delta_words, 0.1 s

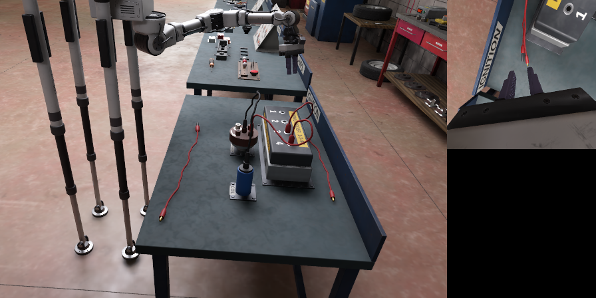R 340 487 1476, 14 96 -22, -83 -1 -56, 25. Base. Camera 1502, 3 53 85, 100 -6 0

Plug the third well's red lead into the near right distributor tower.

R left 1 down 6 near 1 tipaway 1 tipleft 1 B500500500
